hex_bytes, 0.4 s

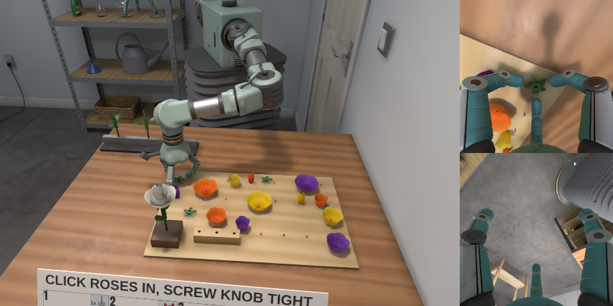R -443 328 1654, 0 100 0, 34 0 -94, 142, tips 0 -82 147, 71 41 147, -71 41 147. L -166 655 769, 0 100 0, -76 0 65, 46, tips 0 31 133, 27 -15 133, -27 -15 133. Base. Camera 672, 0 58 81, 100 0 0

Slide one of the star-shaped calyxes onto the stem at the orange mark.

8008008008008008000008008008008008008008008008007FA80182E800800800AD6800800800800800800800800800800800800
